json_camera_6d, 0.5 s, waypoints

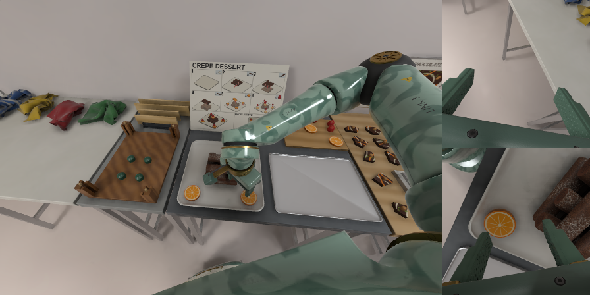R 58 116 500, 9 58 81, -65 -59 49, 65. L -668 160 94, -63 8 77, 57 -62 53, 102. Base. Head -15 50. Camera 547, 0 -64 -77
{"right": {"position": [0.058, 0.116, 0.500], "rotation": [-0.758, 0.568, -0.321, -0.647, -0.587, 0.488], "gripper": 0.065}, "left": {"position": [-0.668, 0.160, 0.094], "rotation": [-0.527, -0.777, -0.345, 0.571, -0.624, 0.534], "gripper": 0.102}, "base": [0.000, 0.000, 0.000], "head": [-0.262, 0.873]}

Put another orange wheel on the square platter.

{"right": {"position": [0.191, 0.067, 0.529], "rotation": [-0.754, 0.582, -0.304, -0.647, -0.583, 0.491], "gripper": 0.065}, "left": {"position": [-0.667, 0.160, 0.093], "rotation": [-0.526, -0.777, -0.345, 0.570, -0.624, 0.535], "gripper": 0.102}, "base": [0.000, 0.000, 0.000], "head": [-0.261, 0.873]}
